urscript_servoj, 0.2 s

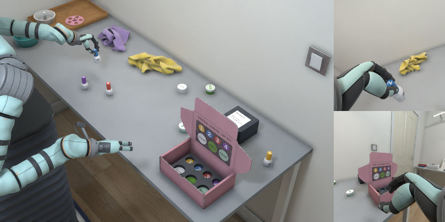R joints -41 21 -4 133 -20 -36 112, 288 -338 944, 71 25 -65, 52 -82 24, 33, tips 13 16 104, 18 62 105, 4 62 105. L joints 27 50 -44 101 25 -63 109, 529 251 922, 31 -26 -91, -89 -42 -18, 11, tips 13 -27 104, 18 -50 105, 3 -51 105. Torso joints 360. Base. Camera -256 -1289 2070, 46 59 -67, 79 -61 0
servoj([-0.7200, 0.3735, -0.0653, 2.3263, -0.3494, -0.6330, 1.9540]) # right
rq_move(150) # right
set_thumb([0.013, 0.016, 0.104]) # right
set_index([0.018, 0.062, 0.105]) # right
set_middle([0.004, 0.062, 0.105]) # right
servoj([0.4749, 0.8657, -0.7722, 1.7554, 0.4325, -1.0981, 1.9049]) # left
rq_move(220) # left
set_thumb([0.013, -0.027, 0.104]) # left
set_index([0.018, -0.050, 0.105]) # left
set_middle([0.003, -0.051, 0.105]) # left
set_torso([0.360])
set_base([0.000, 0.000, 0.0000])

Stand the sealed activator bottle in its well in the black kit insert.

servoj([-0.6138, 0.4227, -0.1908, 2.3100, -0.3195, -0.7194, 1.8763]) # right
rq_move(149) # right
set_thumb([0.013, 0.017, 0.104]) # right
set_middle([0.003, 0.062, 0.105]) # right
servoj([0.4816, 0.8952, -0.7687, 1.7787, 0.4783, -1.0926, 1.8842]) # left
rq_move(255) # left
set_thumb([0.014, -0.042, 0.099]) # left
set_index([0.017, -0.041, 0.102]) # left
set_middle([0.004, -0.045, 0.102]) # left
set_base([0.000, 0.000, 0.0001])
